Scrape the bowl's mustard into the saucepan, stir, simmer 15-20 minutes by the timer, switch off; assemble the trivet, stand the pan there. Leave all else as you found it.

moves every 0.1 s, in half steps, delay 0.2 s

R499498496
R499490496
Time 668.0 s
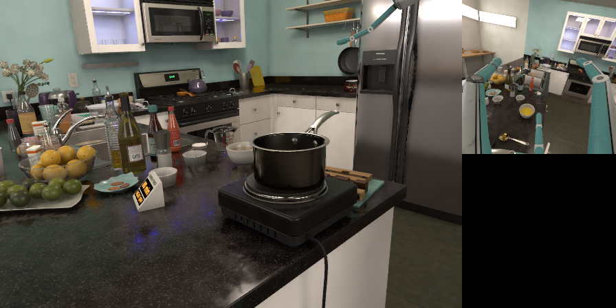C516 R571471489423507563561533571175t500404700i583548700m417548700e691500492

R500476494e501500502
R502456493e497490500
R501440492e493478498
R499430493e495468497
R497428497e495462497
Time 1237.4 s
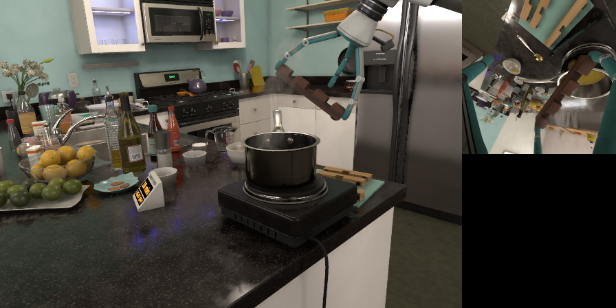C516 R547524459453582532444501417175t500392690i601553686m400553687e661499416

R389498395e408500526
R392496399
R396496400
R397498401
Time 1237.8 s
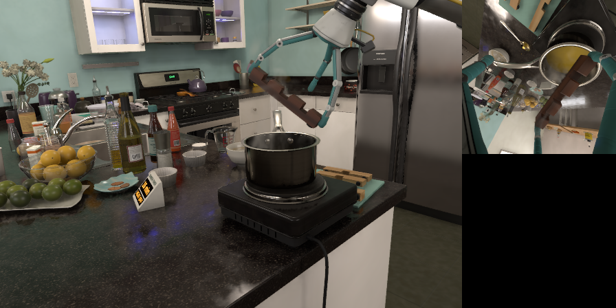C516 R529524443453582532444501417175t500392690i601553686m400553687e645499421

R394498399
R395498402
R395496402
R397496403e383490490
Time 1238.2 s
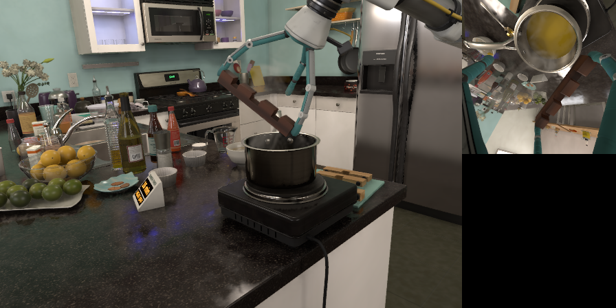C516 R512524428453582532444501417175t500392690i601553686m400553687e626498423

R395498398e384484484
R393498397e380484476
R391498396
R395502402
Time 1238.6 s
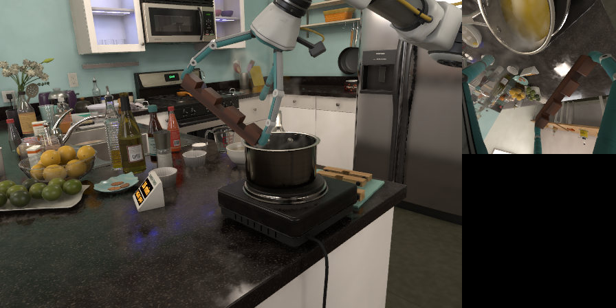C516 R495524412453582532444501417175t500392690i601553686m400553687e605496421

R405512410497500497500
R421536428492500488500
R438566445485500479500
R456600465480500468500
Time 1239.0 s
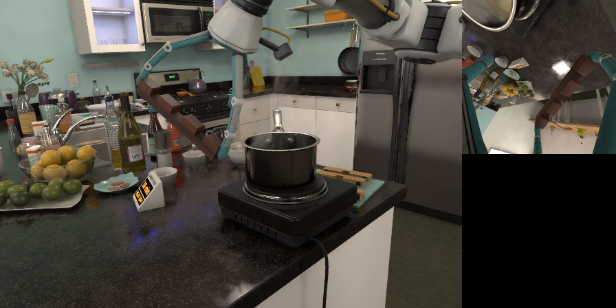C516 R478526397454583531444501417175t500392690i601553686m400553687e586494414

R470622479476500462500
R477632488474502457500
R480632490474502457500
R480634490474502457500
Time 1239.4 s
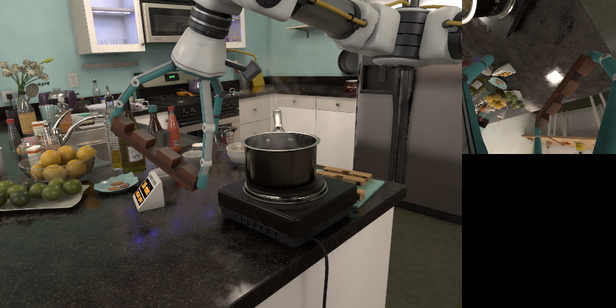C516 R472543391470593522444501417175t500392690i601553686m400553687e574499408

R482634491475500460500
R486630492479500466500
R490618494484500474500
R494602493e472540467
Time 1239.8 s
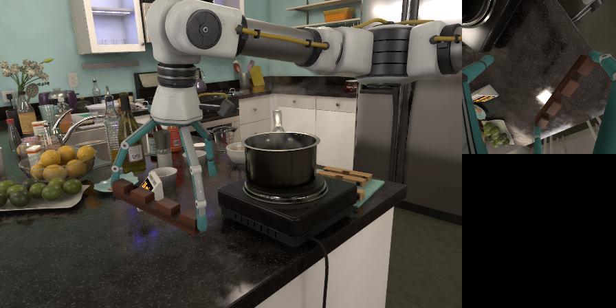C516 R470565389494600507444503417175t500392690i601553686m400553687e563507398

R498584495e488534482
R501564498
R501546498
R501526498
